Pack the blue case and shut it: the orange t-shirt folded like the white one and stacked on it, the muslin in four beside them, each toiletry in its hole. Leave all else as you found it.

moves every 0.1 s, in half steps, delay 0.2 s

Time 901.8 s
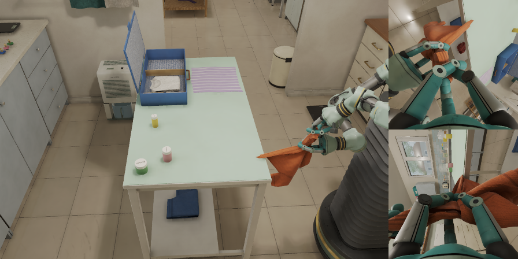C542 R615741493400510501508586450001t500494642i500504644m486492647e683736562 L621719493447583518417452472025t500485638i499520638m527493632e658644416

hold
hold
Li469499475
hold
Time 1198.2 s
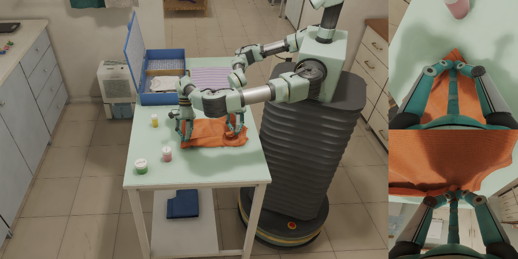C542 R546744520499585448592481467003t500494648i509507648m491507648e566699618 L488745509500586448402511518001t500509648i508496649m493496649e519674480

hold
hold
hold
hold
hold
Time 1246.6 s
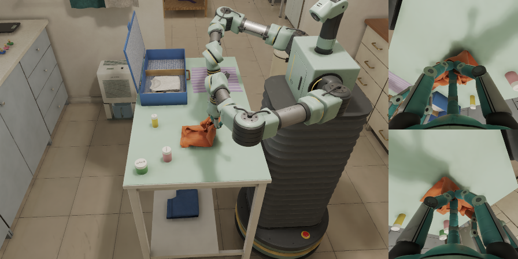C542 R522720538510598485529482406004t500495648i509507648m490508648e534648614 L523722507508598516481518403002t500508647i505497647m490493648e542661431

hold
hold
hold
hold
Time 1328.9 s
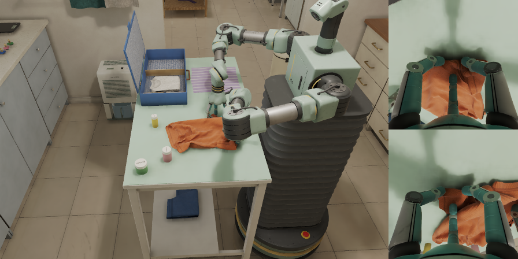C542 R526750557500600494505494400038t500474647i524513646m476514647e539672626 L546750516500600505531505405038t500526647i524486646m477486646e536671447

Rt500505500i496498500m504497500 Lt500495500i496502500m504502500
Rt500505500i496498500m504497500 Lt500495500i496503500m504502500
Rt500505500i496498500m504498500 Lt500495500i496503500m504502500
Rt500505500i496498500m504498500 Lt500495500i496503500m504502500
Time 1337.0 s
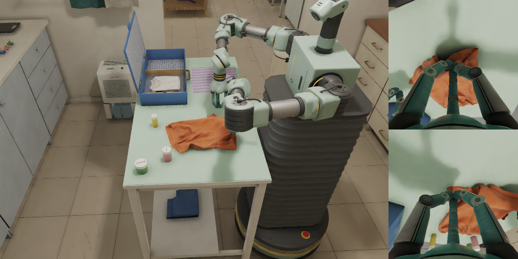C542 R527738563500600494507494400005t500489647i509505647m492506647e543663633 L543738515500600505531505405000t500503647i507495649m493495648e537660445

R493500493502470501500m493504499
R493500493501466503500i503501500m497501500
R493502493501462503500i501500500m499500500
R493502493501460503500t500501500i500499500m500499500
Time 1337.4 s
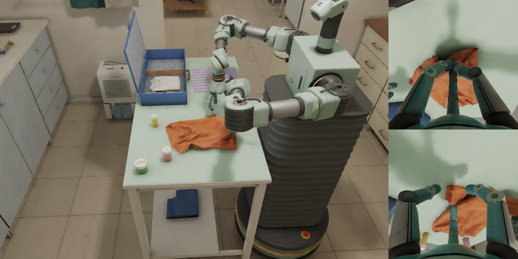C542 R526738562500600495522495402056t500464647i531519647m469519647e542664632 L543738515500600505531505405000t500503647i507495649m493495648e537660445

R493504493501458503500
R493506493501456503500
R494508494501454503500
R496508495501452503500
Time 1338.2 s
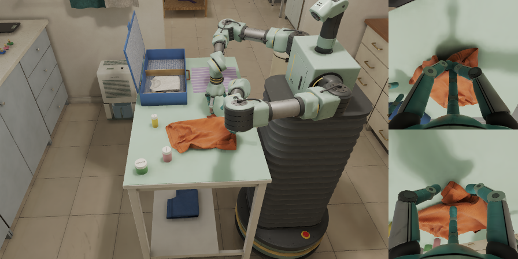C542 R523741561500600496565497424056t500464647i531518647m469518647e541669630 L543738515500600505531505405000t500503647i507495649m493495648e537660445

R502520497499492502500
R502522497
R504524498
R503524499
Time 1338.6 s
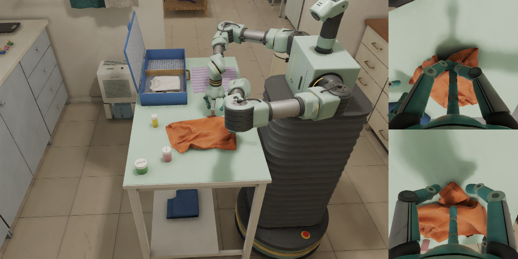C542 R523743560500600497574497433056t500464647i531518647m469518647e540671629 L543738515500600505531505405000t500503647i507495649m493495648e537660445

R503524499
R501520498
R501518498
hold
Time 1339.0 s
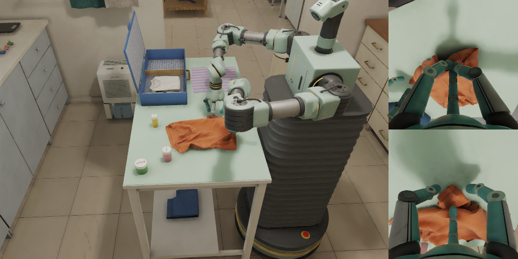C542 R523748560500600496574497433056t500464647i531518647m469518647e541674629 L543738515500600505531505405000t500503647i507495649m493495648e537660445

hold
R503500499
hold
hold
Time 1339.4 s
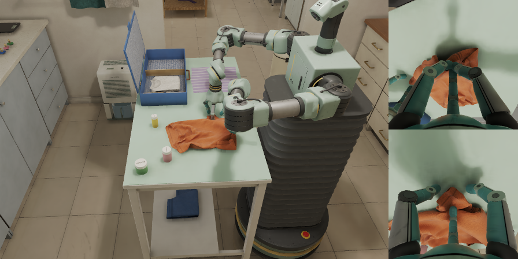C542 R523750560500600496574497433056t500464647i531518647m469518647e541676628 L543738515500600505531505405000t500503647i507495649m493495648e537660445

hold
Rt500505500i495497500m505497500
hold
Rt500505500i495497500
R501498498t500505500i495497500m505497500
Rt500505500i495497500
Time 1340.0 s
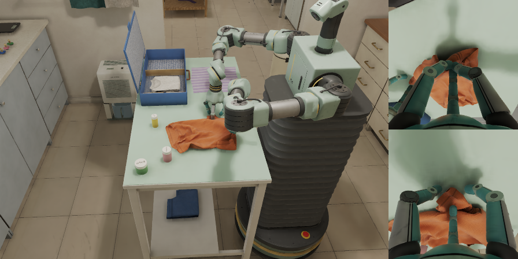C542 R523750560500600496574497433049t500468647i528516647m472516647e541676628 L543738515500600505531505405000t500503647i507495649m493495648e537660445

Rt500505500i495497500m505497500
Rt500505500i495497500m505497500
Rt500505500i495497500m505497500
Rt500505500i495497500m505497500
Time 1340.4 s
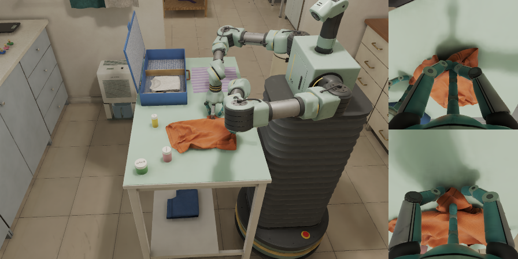C542 R523750560500600496574497433037t500474646i523513647m477513647e541676628 L543738515500600505531505405000t500503647i507495649m493495648e537660445

Rt500505500i495497500m505497500
Rt500505500i495497500m505497500
Rt500505500i495497500m505497500
Rt500505500i495497500m505497500
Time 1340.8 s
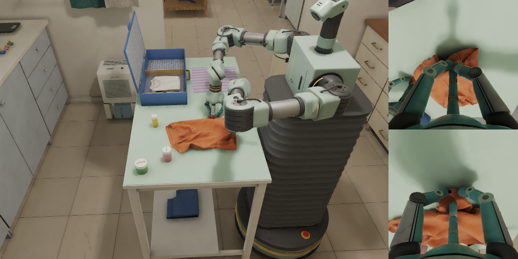C542 R523751560500600496574497433024t500480647i517510647m483510647e541676628 L543738515500600505531505405000t500503647i507495649m493495648e537660445

Rt500505500i495497500m505497500
Rt500505500i494497499m505497499
Rt500505500i494497499m505497499
Rt500505500i495497500m505497500
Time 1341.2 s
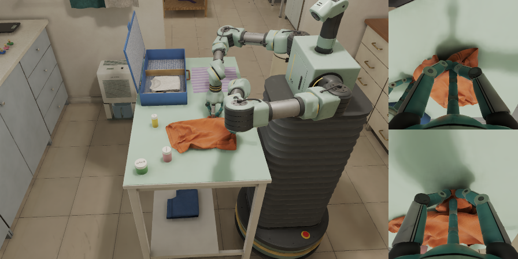C542 R523751560500600496574497433011t500486647i511506647m488507647e541676628 L543738515500600505531505405000t500503647i507495649m493495648e537660445

Rt500505500i495497500m505497500
Rt500506499i494496499m506497499
R503498499i492495498m507496498
Rt500506497i492495496m507496496
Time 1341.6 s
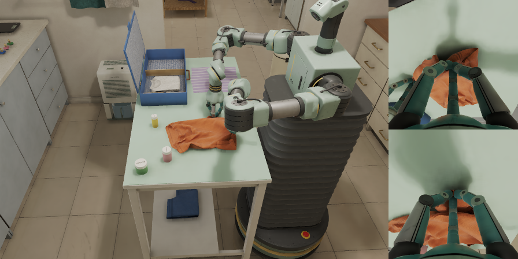C542 R523750560500600496574497433004t500490648i508505649m491505648e541676628 L543738515500600505531505405000t500503647i507495649m493495648e537660445

Rt500510495i487493492m512493493
Rt500513494i484491490m515492491
hold
hold
hold
R503500499
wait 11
R502492501
R502484504
R504474509
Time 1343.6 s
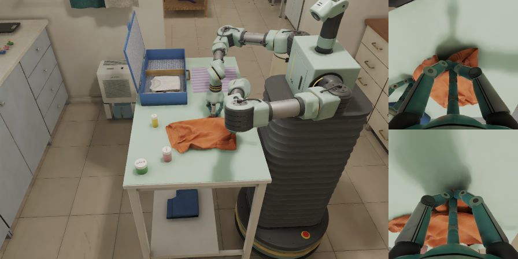C542 R523750560500600496574497433002t500491648i507504649m492505649e541676628 L543738515500600505531505405000t500503647i507495649m493495648e537660445

R504468512
R507464519
R510464522
R508464529
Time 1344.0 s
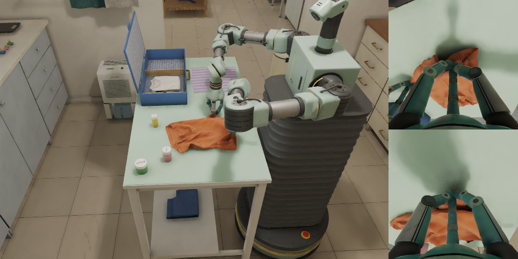C542 R523747561500600496574497433000t500492648i507505649m494500647e541674630 L543738515500600505531505405000t500503647i507495649m493495648e537660445

R510466532
R511470535
R513472536
R512478533
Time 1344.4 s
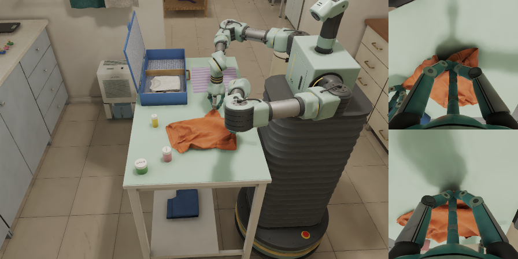C542 R525742566500600496574497433000t500492648i507506649m495501647e544670634 L543738515500600505531505405000t500503647i507495649m493495648e537660445

R510482530
hold
hold
R503496502 L501498498
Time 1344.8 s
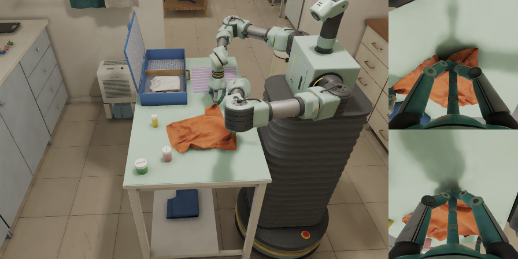C542 R526738572500600496574497433000t500492648i507506649m495501647e547668639 L543738515500600505531505405000t500503647i507495649m493495648e537660445

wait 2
R503498499
hold
R500494500 L500492500500502500500
R497486501499500502500 L494482499501504503500e502500497
R494478501498500503500 L487470499502506504500
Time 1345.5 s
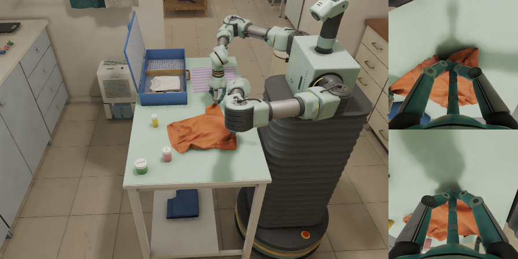C542 R526738572500600496574497433000t500492648i507506649m495501647e548667640 L543738515500600505531505405000t500503647i507495649m493495648e537660445

R491472504497500505500 L483462497503508507500
R490466505495500504500 L479456496503510507500
R485462505494500506500 L476450497505512508500
R482458506493500507500 L472444496505512508500
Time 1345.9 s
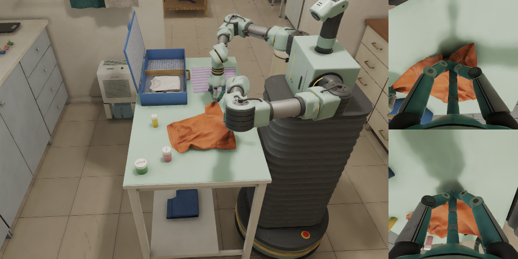C542 R525735573498600495574498433000t500492648i507506649m495501647e549666641 L541733515498600506528507404000t500503647i507495649m493495648e537658443

R481456504493500507500 L467438496504514509500
R480452506493498507500 L464434497505514510500
R475446506491498506500 L460432496505516510500
R474444507490498508500 L458430495505516510500
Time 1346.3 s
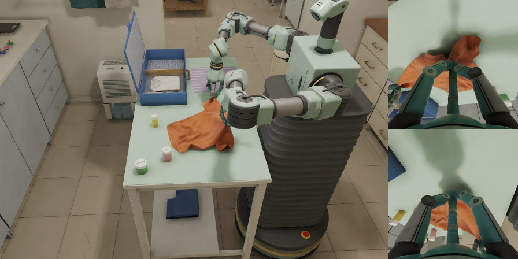C542 R522729574495599491575498433000t500492648i507506649m495501647e551664644 L536725514494599509521510403000t500503647i507495649m493495648e539653441

R471442505490500508500 L454426495507518511500
R469440504489500510500 L451424495507518511500
R466438505490500508500 L449422494506518513500
R464434506489500510500 L447420495505518515500
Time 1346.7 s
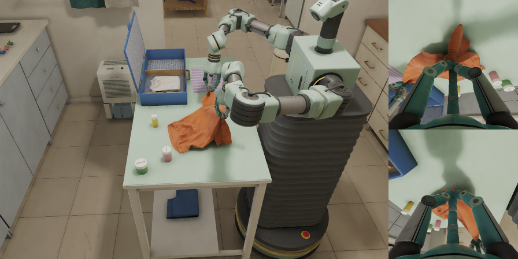C542 R517720575491599486575497434000t500492648i507506649m495501647e554661646 L528714514489599513511514402000t500503647i507495649m493495648e541647438

R462430504490498508500 L447416495505518515500
R460426503490498508500 L442412495506520518500
R458422502490498508500 L442410495506520518500e509484494
R457420501490498508500 L442410495506520518500e507486497
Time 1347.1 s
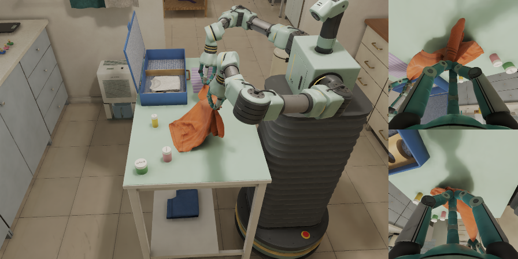C542 R510710576486597480576497435000t500492648i507506649m495501647e556657648 L519701514483597518499518402000t500503647i507495649m493495648e543642435

R455422500490498508500 L440414493504518517500e504492498
R453426499490498508500 L440420493504518517500
R452434501492498509500 L438426494504518517500
R451444500492498509500 L439438495504518517500
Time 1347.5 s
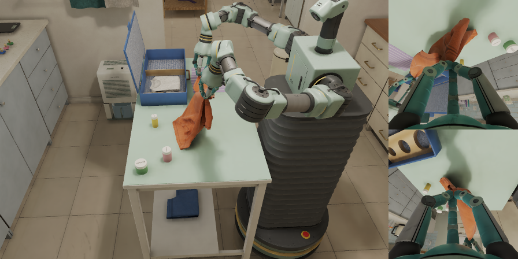C542 R503698576482595474576497436000t500492648i507506649m495501647e556653647 L509687513476595522487520403000t500503647i507495649m493495648e545639434

R451454500490498508500 L440448493504518517500
R450464497493498507500 L440462493505514515500
R448474496495500508500 L440472493503510514500
R447480495 L440480493503504511500
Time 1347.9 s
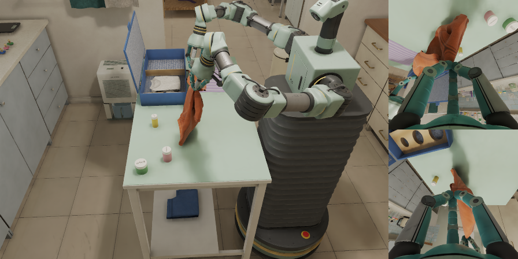C542 R494689577479593469577497437000t500492648i507506649m495501647e554651645 L498677513471592527475520405000t500503647i507495649m493495648e545639435

R445486494499500506500 L442484495501502510500
R447488495499500506500 L447486495499500509500
R449490494 L451488495
R454492495499500506500 L455490496499500506500
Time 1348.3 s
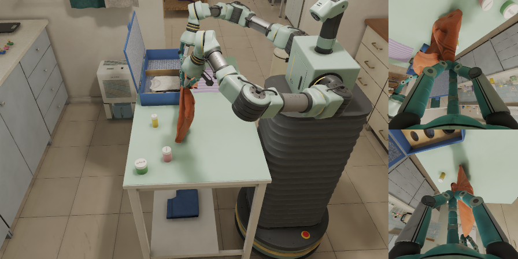C542 R485686576476591468578498437000t500492648i506506649m495501647e551651641 L488674512467590529471520406000t500503647i507495649m493495648e543641437

R458494495501500506500 L460494496500500507500
R469496497 L470496495
hold
R495496497 L495496497
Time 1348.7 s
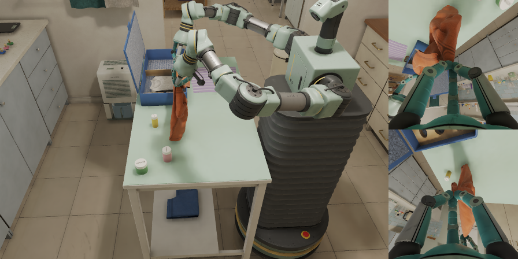C542 R477685576473591467578500437000t500492648i506506649m495501647e547651637 L480673512464589529470518406000t500503647i507495649m493495648e541641440

R501496498
hold
hold
hold
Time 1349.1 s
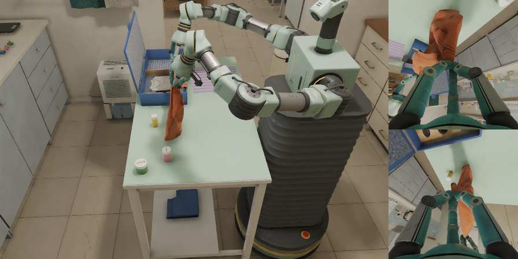C542 R475685575473591468578501437000t500492648i506506649m495501647e546651635 L478673512463588529470518406000t500503647i507495649m493495648e541642441

hold
hold
R502496497 L502496497
hold
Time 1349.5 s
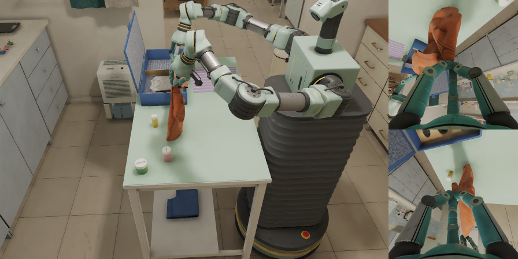C542 R475685576473591468578501437000t500492648i506506649m495501647e546651635 L478673512463588529470518406000t500503647i507495649m493495648e541642441

hold
hold
hold
hold
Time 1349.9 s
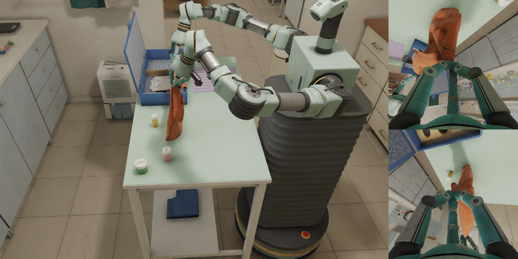C542 R475685575473591468578501437000t500492648i506506649m495501647e545651635 L478672512463588529470518406000t500503647i507495649m493495648e541642441

hold
hold
hold
hold
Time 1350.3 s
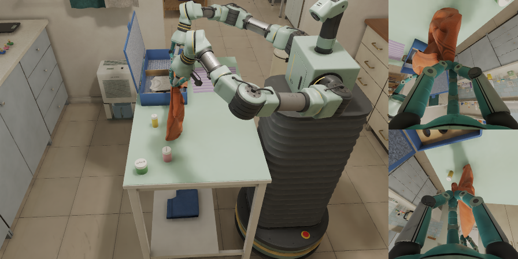C542 R475685575473591468578501437000t500492648i506506649m495501647e545651635 L478672512463588529470518406000t500503647i507495649m493495648e541642441

hold
hold
R511506497 L513508499
R520516498 L522518499
R526524500 L529528499
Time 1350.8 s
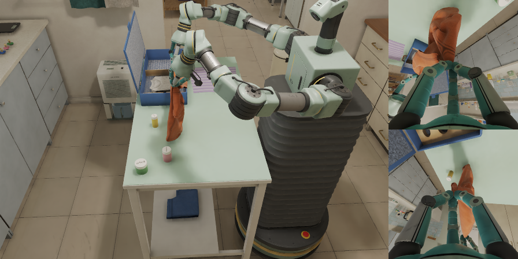C542 R475685575473591468578501437000t500492648i506506649m495501647e545651635 L478672512463588529470518406000t500503647i507495649m493495648e541642441

R528528501 L532530501
R531528500 L535534501
R532530501 L538536500
R535532501 L540538499
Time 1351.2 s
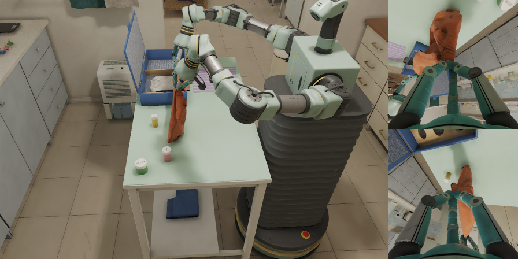C542 R478689575473591468578501437000t500492648i506506649m495501647e547653638 L482677512462588529470518406000t500503647i507495649m493495648e541644438

R538534500 L542540500499500497500
R538536500501502498500 L544542501498500496500
R540538499502502497500 L546544502496500495500
R542540500505502496500 L548546502496498495500
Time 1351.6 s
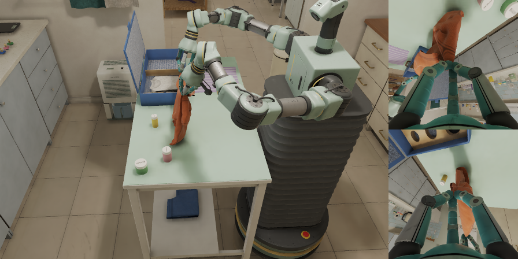C542 R484695576472591468578501437000t500492648i506506649m495501647e550656642 L488684512463588529470518406000t500503647i507495649m493495648e542647435

R544540501505500496500 L551548501497498493500
R545542500506500494500 L553550502497498493500
R547544501506500494500 L556554502495498492500
R549544500506502494500 L557556503495500492500
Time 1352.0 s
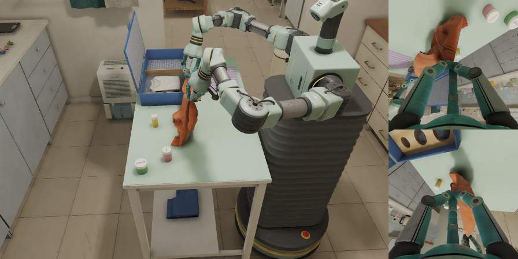C542 R490702576474592470577501436000t500492648i506506649m495501647e552659645 L496692512465590527471517406000t500503647i507495649m493495648e543649433

R549544500505502496500 L558556501495500492500
R551546501505502496500 L560556502495500492500
R551546501506502494500 L560556502494498494500
R549546500506500494500 L562556503494498494500
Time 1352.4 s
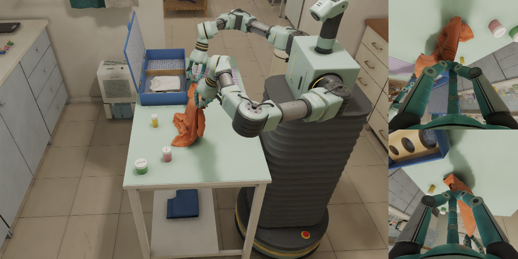C542 R498710576476593473576501436000t500492648i506506649m495501647e555662647 L505701513469592524472515405000t500503647i507495649m493495648e543652432

R549546500506500494500 L559556504494498494500
R549546500506500494500 L560556502495498492500
R548544502506502494500 L557554503495498492500
R548542502506502494500 L560554502496498491500
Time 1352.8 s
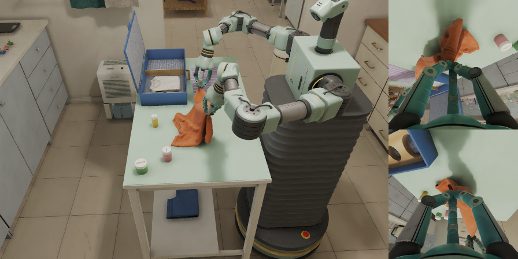C542 R505718577479595476576500435000t500492648i506506649m495501647e557665649 L514711513471594521474513404000t500503647i507495649m493495648e542655432

R547542501 L560552502496500491500
R547540501503500495500 L560550502496500491500
R547540501504500493500 L558548501498500492500
R545538500504500493500 L557548503498500492500
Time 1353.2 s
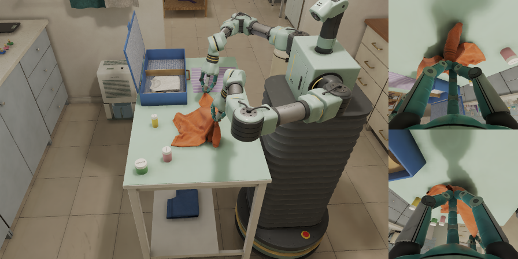C542 R513725577482596479576500435000t500492648i506506649m495501647e558667650 L523720514476595518475512404000t500503647i507495649m493495648e541659433

R545536500506500494500 L557546503498500492500e495540511
R543536499505500496500e502508501 L556546502496498491500
R542534500503500495500e503508502 L553544502496498491500
R539532501503500495500e503510502 L551542501496500491500
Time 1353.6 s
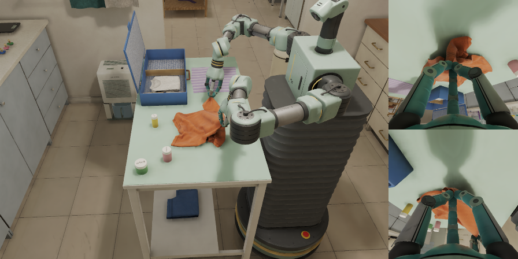C542 R520732578485597481576499435000t500492648i507506649m495501647e560670651 L533728514480597517476512404000t500503647i507495649m493495648e540663435

R537532502503502495500 L548542502497500493500
R535532501503502495500 L546540502497500493500
R532530498505502496500 L541538502497500493500
R529528499505500496500 L538536500497500493500
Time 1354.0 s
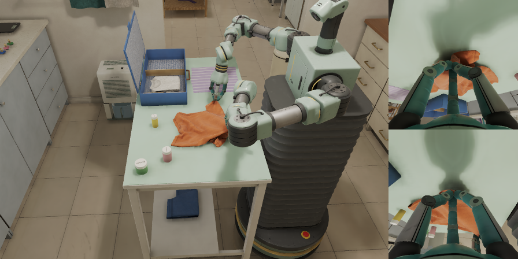C542 R526738578488598483575498434000t500492648i507506649m495501647e561672652 L541736515485598515477511403000t500503647i507495649m493495648e539669437

R527526498505500496500 L535534501498500492500
R524526499505500496500 L531534500497498493500
R523524498506500494500 L528532501497498493500
R520522498506500494500 L523530500494500494500
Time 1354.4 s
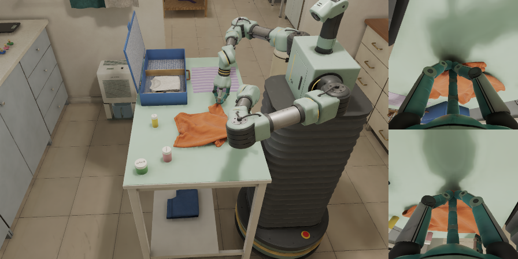C542 R531743578490598486575498434000t500492648i507506649m495501647e561674652 L546742515489598513478510403000t500503647i507495649m493495648e539673440

R517520499506500494500 L522526499494500494500
R513512499 L514518500
L510508499
hold
